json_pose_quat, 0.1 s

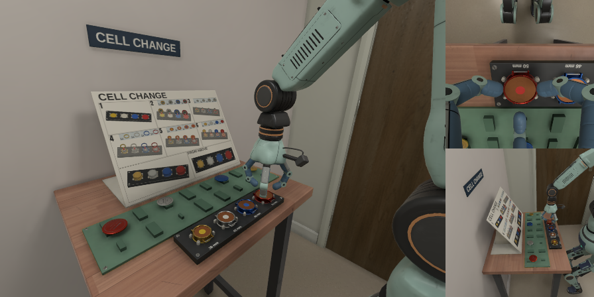R 295 -40 897, 1 0 -100, 50 86 1, 48, tips 0 -32 133, 28 16 133, -27 16 133. Base. Camera 27 396 1179, 67 -67 -31, -70 -71 3
{"arm": {"position": [0.295, -0.040, 0.897], "rotation": [0.003, 0.260, 0.966, 0.002], "gripper": 0.048, "thumb": [0.000, -0.032, 0.133], "index": [0.028, 0.016, 0.133], "middle": [-0.027, 0.016, 0.133]}, "base": [0.000, 0.000, 0.000]}

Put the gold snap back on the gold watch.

{"arm": {"position": [0.297, -0.041, 0.899], "rotation": [0.003, 0.264, 0.964, 0.002], "gripper": 0.046, "thumb": [0.000, -0.031, 0.133], "index": [0.026, 0.015, 0.132], "middle": [-0.025, 0.015, 0.132]}}
